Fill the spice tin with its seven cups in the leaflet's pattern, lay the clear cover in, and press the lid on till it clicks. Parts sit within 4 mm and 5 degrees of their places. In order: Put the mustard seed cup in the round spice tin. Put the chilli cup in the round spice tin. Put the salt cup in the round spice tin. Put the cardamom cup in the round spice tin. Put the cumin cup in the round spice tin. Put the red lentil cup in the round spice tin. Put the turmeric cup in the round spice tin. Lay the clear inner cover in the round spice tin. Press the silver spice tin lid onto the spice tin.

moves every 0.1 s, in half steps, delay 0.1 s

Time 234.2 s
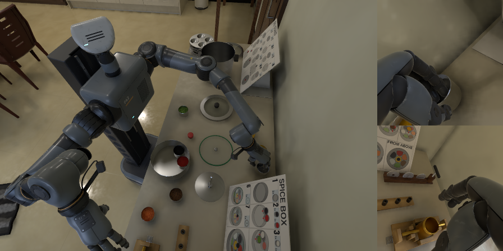C557 R438646261500600500556500417096t517487622i529606623m506607625r482607621e354655291 L569714330508600496409509541009t517465622i525440624m506439624r487460566e513646423

Lt502485494i499509497m500507497r500500497
Lt503476489i499513495m500512494r500500497
Lt504471485i499516494m500513493r500500497
Lt504471484i499516493m500513493r500500497
Lt505470484i499517493m500514493
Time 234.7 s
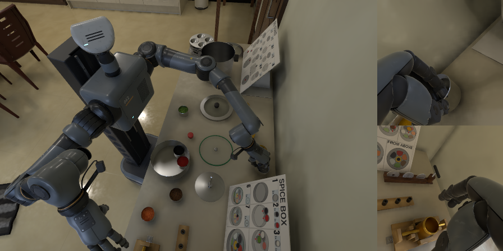C557 R437646261500600500556500417096t517487622i529606623m506607625r482607621e354656291 L569714330509600496409510541000t517459621i524444623m506444622r487460563e513646424

Lt505469483i499518492m500515492r500500497
hold
Lm500515492r500499497
hold
L500502502
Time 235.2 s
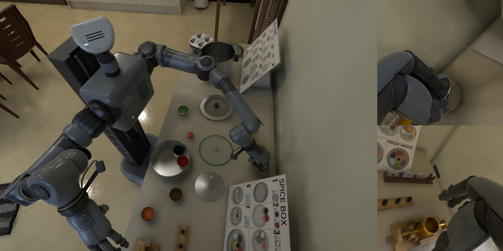C557 R437646261500600500556500417096t517487622i529606623m506607625r482607621e354656291 L569714330509600496409510541000t517459621i524444623m506444622r487459558e513646424

L500498502r500499499
L500490500
L500476500
L500454500
L500436500
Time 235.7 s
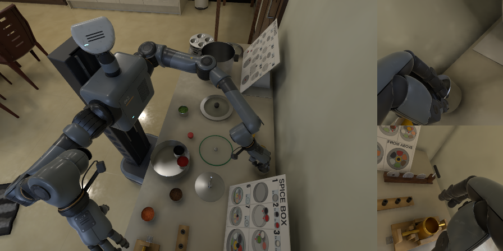C557 R438646260500600500556500417096t517487622i529606623m506607625r482607621e354656291 L569712330508600496409509541000t517459621i524444623m506444623r487458557e513645424

L498424500
L500424502
L500434500
L500452500
L500472500
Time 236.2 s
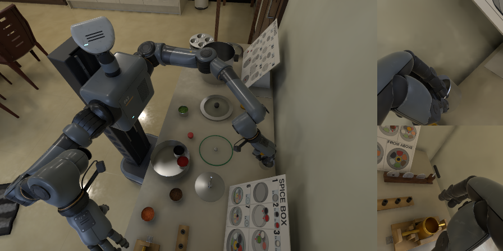C557 R438646261500600500556500417096t517487622i529606623m506607625r482607621e354655291 L569694330508600496409509541000t517458621i524444623m506444623r487458557e513637426

L500490500
hold
hold
B497500501
B488500505
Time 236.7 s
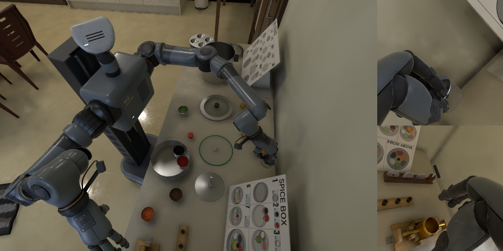C557 R438646260500600500556500417096t517487622i529606623m506607625r482607621e354655291 L569691330508600497409509541000t517458621i524444623m506444623r487458557e513635426

B475500511
B462499517
B452499521
R495496505 L495494505 B444499523
B439499524
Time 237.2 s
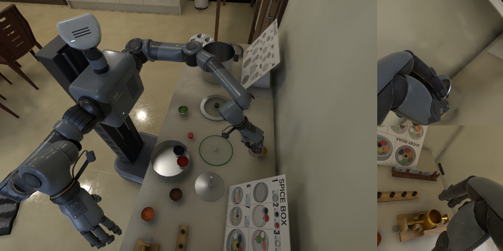C557 R429646269500600500560500420096t517487622i529606623m506607625r482607621e346655294 L556691346508600497407509536000t517458621i524444623m506444623r487458557e498635437

B437498527
B438498527
L500498502 B442499524
B449499519
B460499516
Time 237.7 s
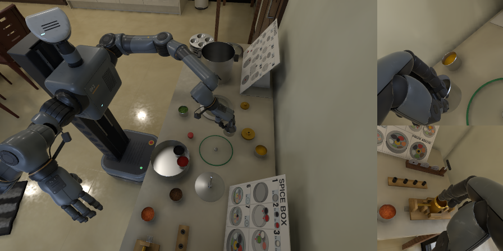C557 R410646284500600500568500426096t517487622i529606623m506607625r482607621e326655300 L530690371509600498404509527000t517458621i524444623m506444623r487458557e464635457

L503504495 B472499512
B484500505
L506504499
R504502497
hold
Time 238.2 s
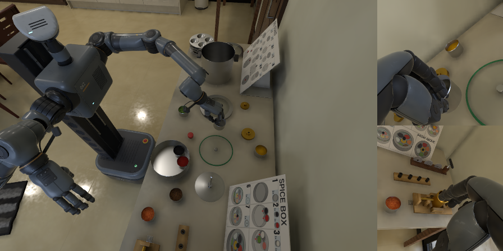C557 R404646287500600500570500428096t517487622i529606623m506607625r482607621e317655302 L521691379509600498403509524000t517458621i524444623m506444623r487458557e449635464

hold
hold
L485498496500496500500
L470500488500494500500
L446500478500488498500
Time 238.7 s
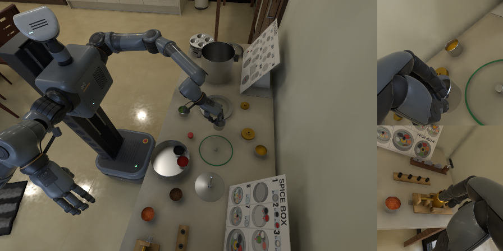C557 R404646287500600500570500428096t517487622i529606623m506607625r482607621e317655302 L520691378509600498403509522000t517458621i524444623m506444623r487458557e450635464

L427500471500484498500
L412498465502480498500
L403500460502478498500
L399500459502478498500t505471483i498519491r500499500
L396500457502478498500
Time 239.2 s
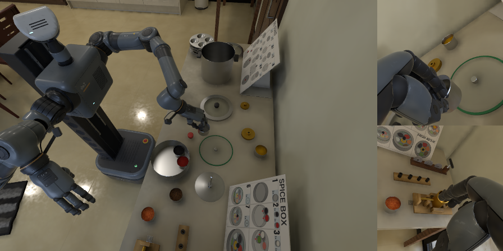C557 R405646287500600500570500428096t517487622i529606623m506607625r482607621e317655302 L498691369512599499401512506000t517458621i524444623m506444623r487458557e448630459

R498500500 L396500457502478498500
L396500457502478498500
L399502459502476498500
L401506461500478498500
L412512465500480498500
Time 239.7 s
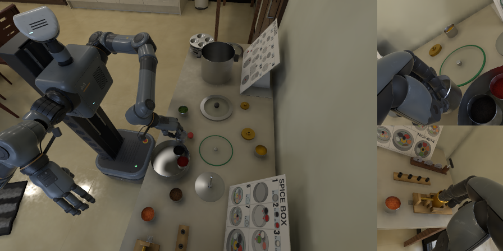C557 R404646287500600500570500428096t517487622i529606623m506607625r482607621e317656302 L471691358514599502402514485000t517458621i524444623m506444623r486457557e442627443

L426516469502484498500
L446520478502488498500
L463520485500492500500
L483512493
L496504499
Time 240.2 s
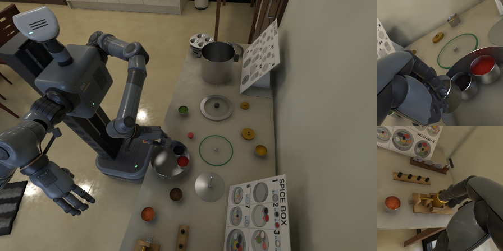C557 R404646287500600500570500428096t517487622i529606623m506607625r482607621e317656302 L455696352515599504405516473000t517458621i524444623m506444623r486457557e434629430

L500500502500500500500
hold
L500502500
L498512500500500498500
L498524502e502516498
L498530502e504524501
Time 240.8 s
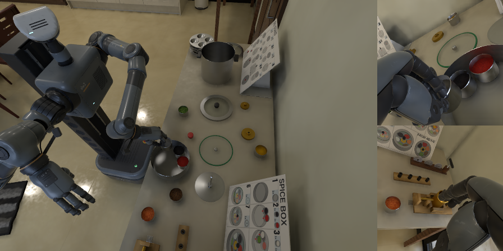C557 R404646287500600500570500428096t517487622i529606623m506607625r482607621e317656302 L455697352516599504405516473000t517458621i524444623m506444623r486457557e434630429

L500530502e502520498
L500526502
L500526502
L500532500
L500538500t505471484i498520491m500516491
